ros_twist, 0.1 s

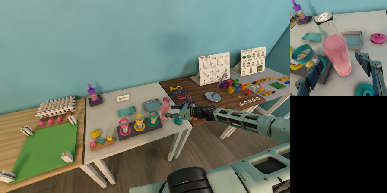R 521 -134 114, 64 52 -57, 62 -78 -1, 90. Base. Camera 3 122 740, 74 -12 -66, -16 -99 0

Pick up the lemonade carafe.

twist: {linear: {x: 0.049, y: 0.041, z: -0.067}, angular: {x: 0.00, y: 0.00, z: 0.00}}
gripper: {position: 0.090}
cmd_vel: {linear: {x: 0.000, y: 0.000}, angular: {z: 0.00}}
